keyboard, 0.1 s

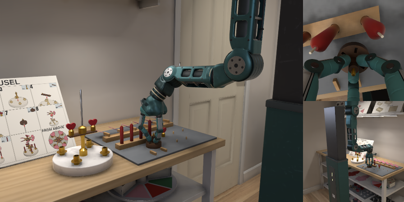R 9 321 958, 0 100 0, 100 0 -5, 12, tips 0 -14 152, 12 7 153, -13 8 153. Base. Camera 1162, 0 18 98, 100 0 0

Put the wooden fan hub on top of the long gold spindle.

> x12 thumb 0 2 0 index -1 0 -1
